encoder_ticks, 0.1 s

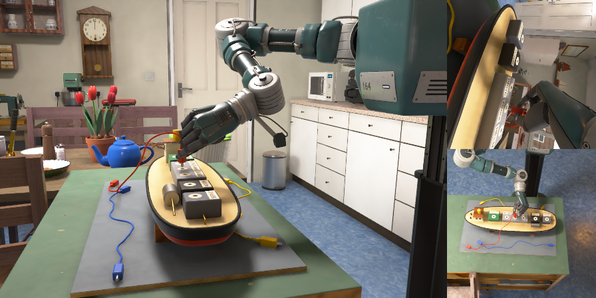R joints 98 35 -124 134 8 -79 48, 495 -58 975, 68 -43 -59, 55 84 2, 3, tips 16 33 124, 17 58 126, 6 45 62, -10 43 56, -22 42 51. Torso joints 716. Camera 496 734 1136, -11 -98 -19, -99 11 0
3161,2451,635,3578,2144,1147,2589,3,16,33,124,17,58,126,6,45,62,-10,43,56,-22,42,51,716

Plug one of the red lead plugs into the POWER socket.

3152,2448,631,3574,2133,1143,2591,0,17,46,120,18,45,121,6,44,63,-10,43,56,-22,42,51,716
